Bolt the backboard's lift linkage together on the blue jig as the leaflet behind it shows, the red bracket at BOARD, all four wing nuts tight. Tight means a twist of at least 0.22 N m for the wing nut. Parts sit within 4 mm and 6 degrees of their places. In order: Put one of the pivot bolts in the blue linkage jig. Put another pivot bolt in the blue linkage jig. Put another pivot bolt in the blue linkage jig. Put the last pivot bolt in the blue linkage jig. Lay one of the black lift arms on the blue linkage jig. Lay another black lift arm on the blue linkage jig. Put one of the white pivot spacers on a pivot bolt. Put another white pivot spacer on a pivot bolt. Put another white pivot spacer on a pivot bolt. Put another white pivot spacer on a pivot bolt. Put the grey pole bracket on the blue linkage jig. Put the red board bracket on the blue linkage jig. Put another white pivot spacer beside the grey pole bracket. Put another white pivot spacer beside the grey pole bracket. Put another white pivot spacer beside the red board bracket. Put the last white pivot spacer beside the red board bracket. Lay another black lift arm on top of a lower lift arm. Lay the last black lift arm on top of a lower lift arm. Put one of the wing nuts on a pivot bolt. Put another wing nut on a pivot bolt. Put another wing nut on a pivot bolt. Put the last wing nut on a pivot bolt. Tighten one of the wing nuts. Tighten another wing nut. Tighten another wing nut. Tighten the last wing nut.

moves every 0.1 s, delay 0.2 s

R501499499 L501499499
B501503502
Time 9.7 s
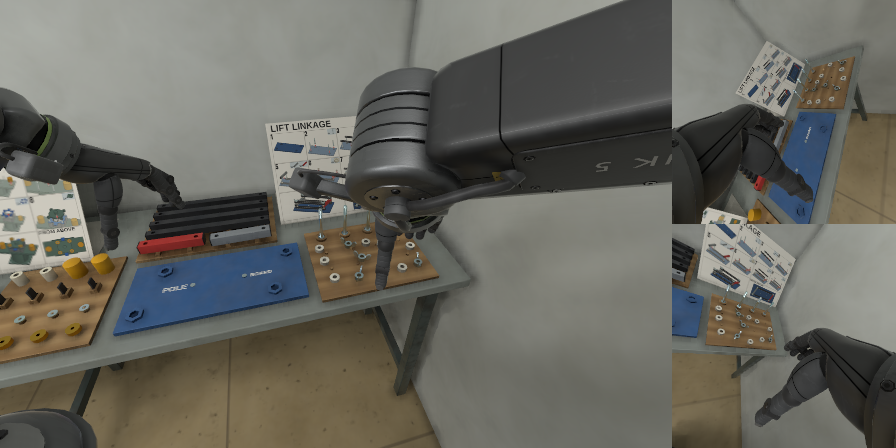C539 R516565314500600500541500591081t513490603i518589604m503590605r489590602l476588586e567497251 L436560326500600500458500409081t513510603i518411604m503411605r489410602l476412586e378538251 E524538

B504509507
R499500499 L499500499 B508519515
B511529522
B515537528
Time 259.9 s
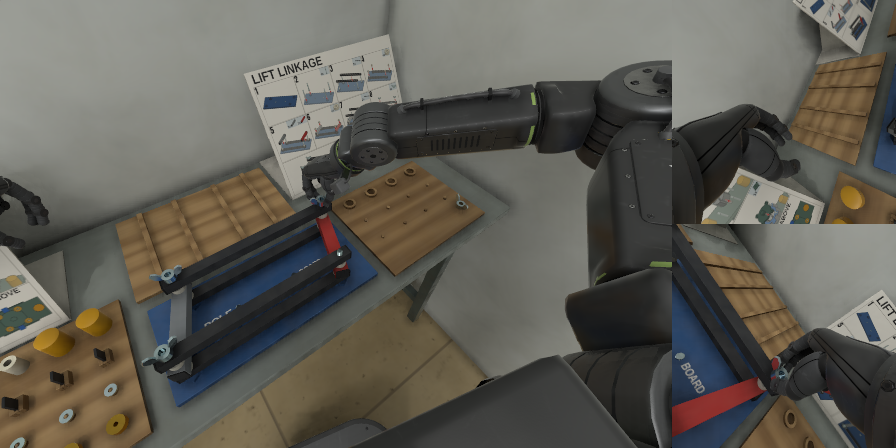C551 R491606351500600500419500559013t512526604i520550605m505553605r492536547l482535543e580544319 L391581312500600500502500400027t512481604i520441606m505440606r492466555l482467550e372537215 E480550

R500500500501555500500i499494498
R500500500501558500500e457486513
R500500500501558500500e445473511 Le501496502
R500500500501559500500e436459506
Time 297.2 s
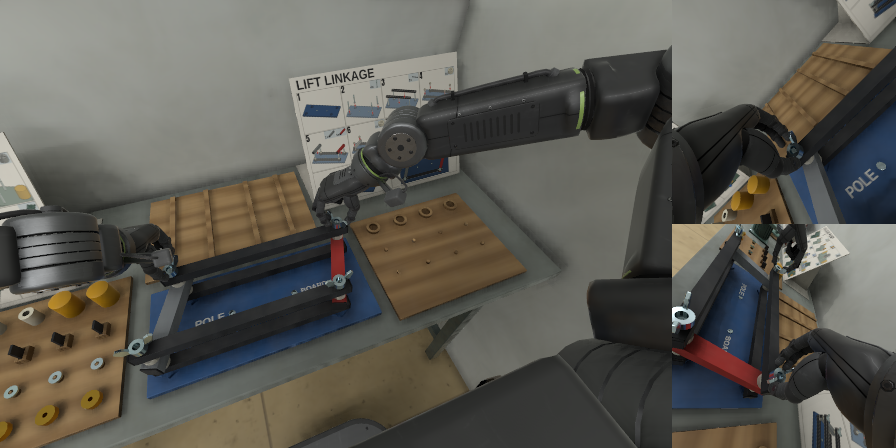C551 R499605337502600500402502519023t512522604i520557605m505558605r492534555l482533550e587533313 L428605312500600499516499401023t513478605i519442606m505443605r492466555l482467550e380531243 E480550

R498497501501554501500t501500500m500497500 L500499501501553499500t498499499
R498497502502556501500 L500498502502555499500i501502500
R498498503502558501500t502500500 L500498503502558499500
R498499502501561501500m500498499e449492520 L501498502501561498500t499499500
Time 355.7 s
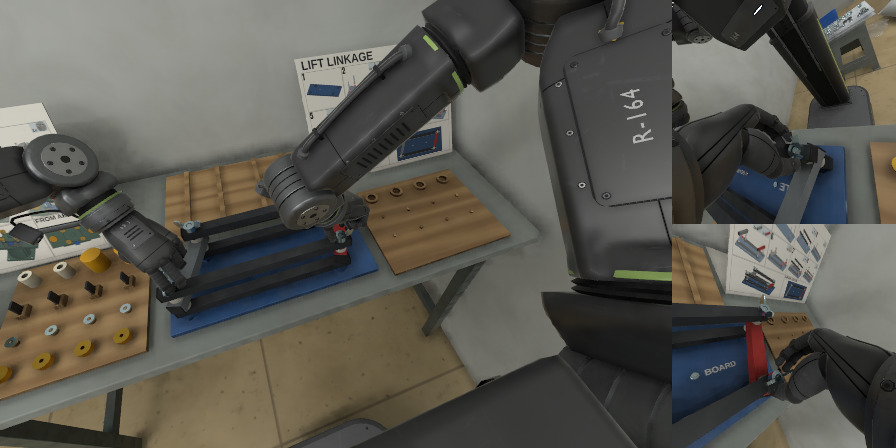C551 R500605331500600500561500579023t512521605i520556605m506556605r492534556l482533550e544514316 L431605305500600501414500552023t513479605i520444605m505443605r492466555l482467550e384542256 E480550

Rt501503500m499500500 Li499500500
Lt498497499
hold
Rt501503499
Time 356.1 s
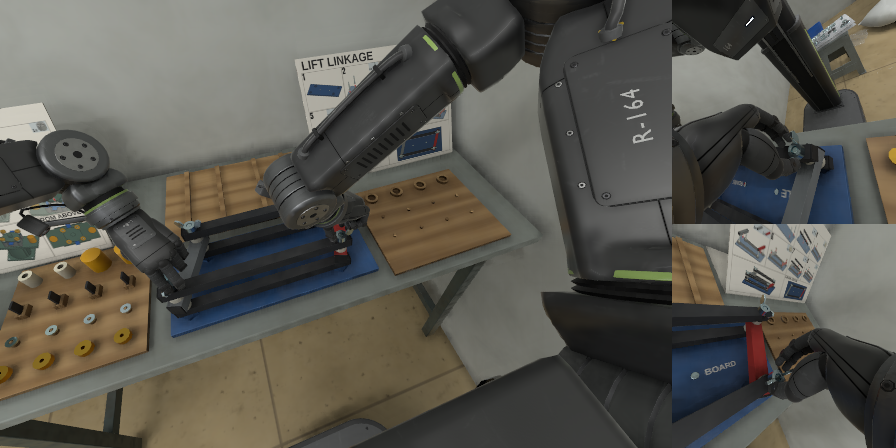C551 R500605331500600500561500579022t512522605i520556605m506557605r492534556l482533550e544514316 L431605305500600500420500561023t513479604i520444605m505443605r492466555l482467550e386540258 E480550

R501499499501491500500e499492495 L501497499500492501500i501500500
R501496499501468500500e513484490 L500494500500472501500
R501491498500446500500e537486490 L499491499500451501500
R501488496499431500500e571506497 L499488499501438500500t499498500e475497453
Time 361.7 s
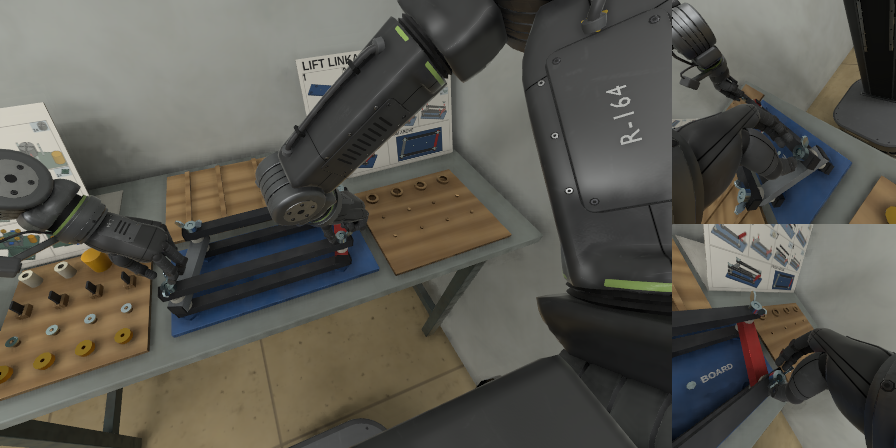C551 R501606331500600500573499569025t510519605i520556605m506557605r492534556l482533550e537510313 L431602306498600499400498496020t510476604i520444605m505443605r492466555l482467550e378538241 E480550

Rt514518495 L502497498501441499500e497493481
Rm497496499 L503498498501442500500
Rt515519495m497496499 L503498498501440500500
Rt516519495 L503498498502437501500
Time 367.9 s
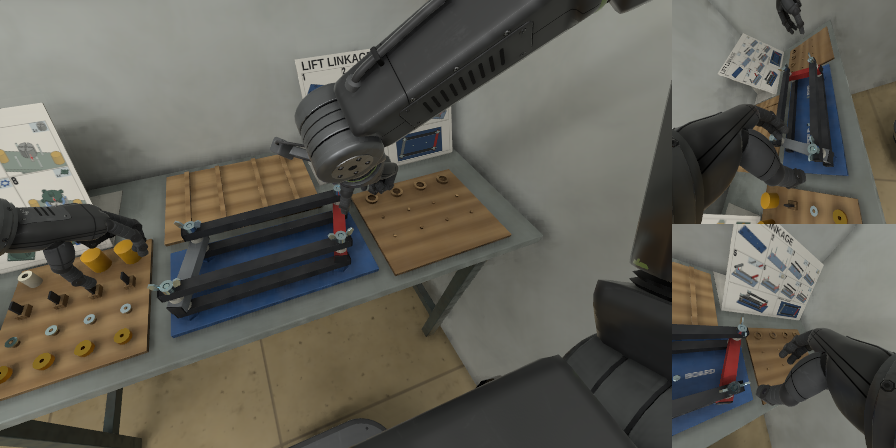C551 R508585330500600501548499587049t523511604i520572605m503572605r492534556l482533550e560496299 L425585300500600500438500421053t513494604i520428605m505428605r492466555l482467550e373538216 E480550

hold
Rt499500500
hold
L502499499
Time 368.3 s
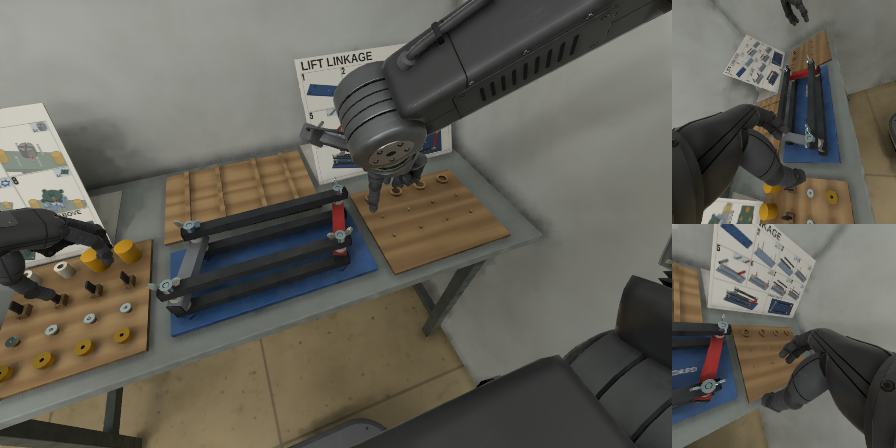C551 R517580330499600500549500587053t513506605i520572605m505572606r492534556l482533550e568496297 L419580294500600500439500421053t513493604i520428605m505428605r492466555l482467550e372541210 E480550

hold
hold
hold
hold
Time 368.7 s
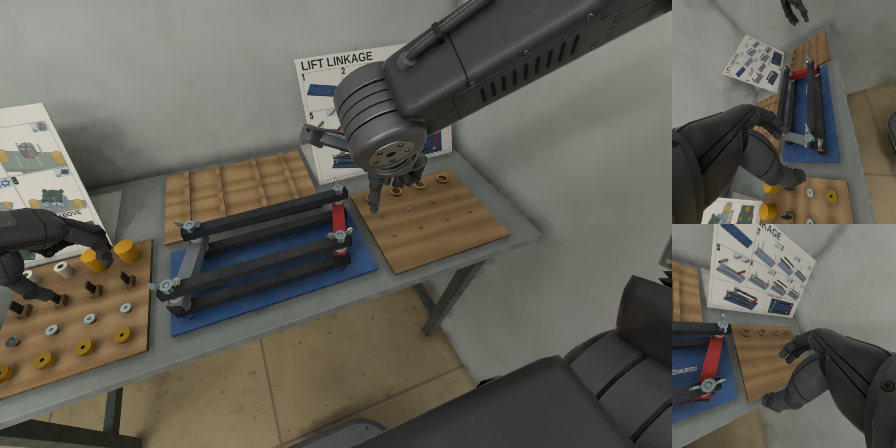C551 R517580329500600500549500587053t513506605i520572605m505572606r492534556l482533550e568496297 L419580294500600500439500421053t513493604i520428605m505428605r492466555l482467550e372541210 E480550

hold
hold
hold
hold
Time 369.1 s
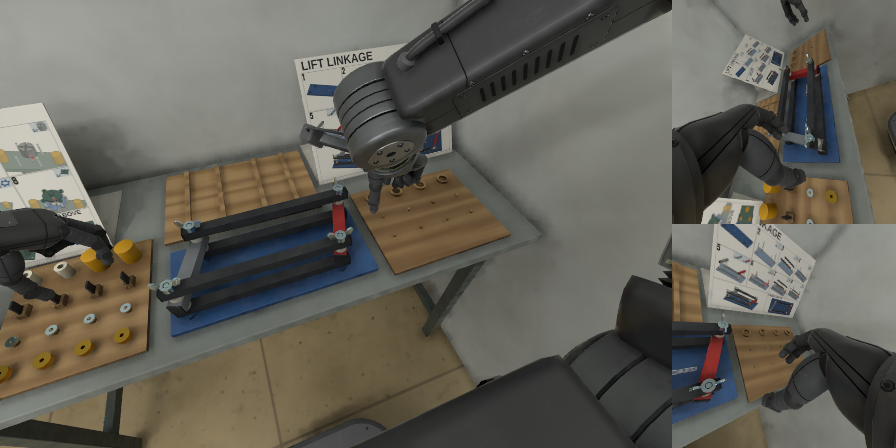C551 R517580329500600500549500587053t513506605i520572605m505572606r492534556l482533550e569496297 L419580294500600500439500421053t513493604i520428605m505428605r492466555l482467550e372541210 E480550

hold
hold
hold
hold
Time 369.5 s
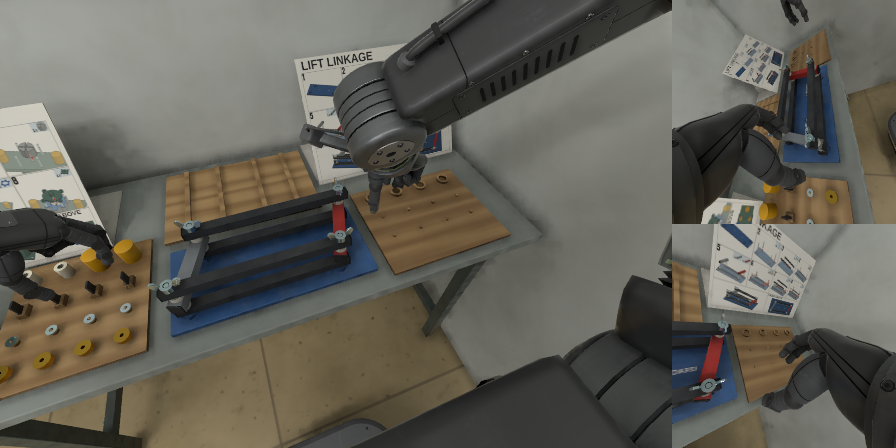C551 R517580329500600500549500587053t513506605i520572605m505572606r492534556l482533550e568496297 L419580294500600500439500421053t513493604i520428605m505428605r492466555l482467550e372541210 E480550

done
